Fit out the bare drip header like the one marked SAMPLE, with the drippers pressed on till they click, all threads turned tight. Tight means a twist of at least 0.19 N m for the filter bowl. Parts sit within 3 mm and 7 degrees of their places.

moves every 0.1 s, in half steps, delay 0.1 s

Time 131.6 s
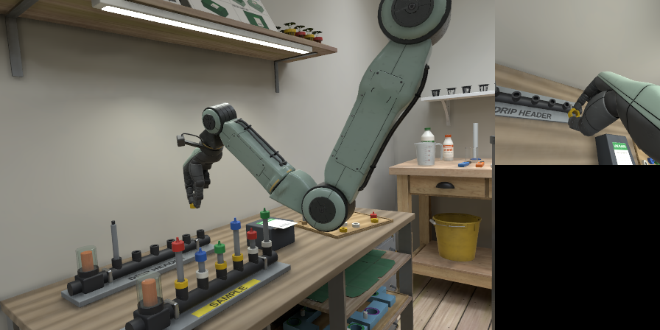C506 R455552499491600499454497589010t520536648i521575650m508554576r487551568e541549443

R405486451500498502500
R405486451500496500500
R405488451
R405488453500498502500
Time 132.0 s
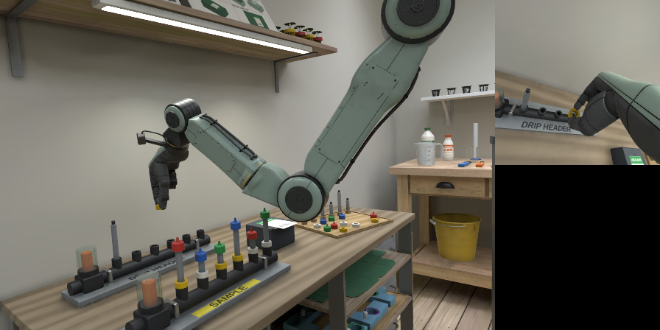C506 R434549488491600499452497588010t520536648i521575650m508554576r487551568e527542441

R405488453500498502500
R409492453500496502500
R426506461
R448516476
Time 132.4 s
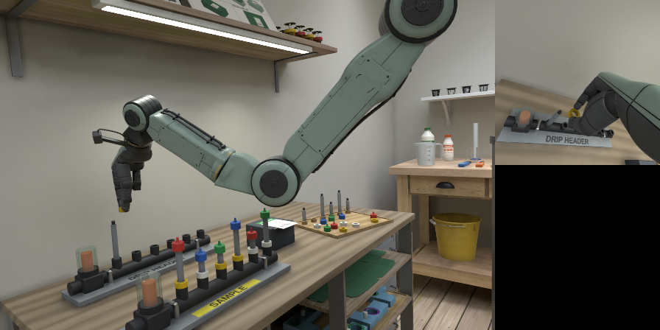C506 R413547478491600498450497587010t520536648i521575650m508554576r487551568e513532438

R475512489
hold
hold
hold
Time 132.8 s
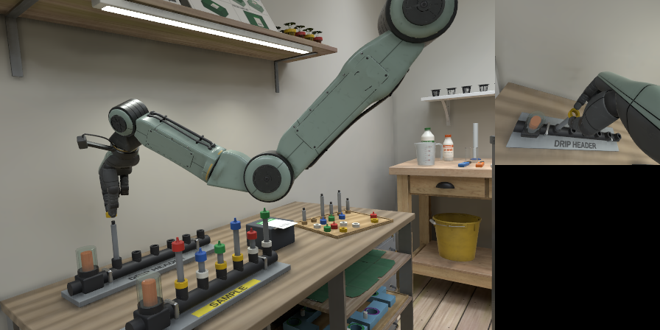C506 R408549475491600498450497587010t520536648i521575650m508554576r487551568e509529436

hold
R502508502
R502514504
R502516504
